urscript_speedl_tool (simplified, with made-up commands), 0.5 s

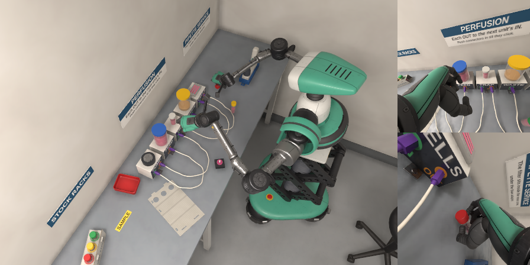R 92 1564 1386, 28 89 35, -79 0 61, 11, tips 18 29 106, 18 65 107, 6 44 65, -10 42 58, -21 41 52. L -82 1334 934, 2 93 37, 100 0 -5, 22, tips 16 -21 106, 17 -73 108, 7 -43 74, -10 -41 66, -22 -39 60. Base. Camera 1594, -2 83 55, 100 3 0

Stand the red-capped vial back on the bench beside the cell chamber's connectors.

right: speedl(in_tool([-0.004, -0.010, -0.088, -0.01, 0.69, 0.04]), a=5)
right: rq_move(255)
right: set_thumb([0.000, 0.000, 0.000])
right: set_index([0.000, 0.000, 0.000])
right: set_middle([0.000, 0.000, 0.000])
right: set_ring([0.000, 0.000, 0.000])
right: set_little([0.000, 0.000, 0.000])
left: speedl(in_tool([0.000, 0.000, 0.000, 0.00, 0.00, 0.00]), a=5)
left: rq_move(196)
left: set_thumb([0.000, 0.000, 0.000])
left: set_index([0.000, 0.000, 0.000])
left: set_middle([0.000, 0.000, 0.000])
left: set_ring([0.000, 0.000, 0.000])
left: set_little([0.000, 0.000, 0.000])
set_base([0.000, 0.000, 0.000])
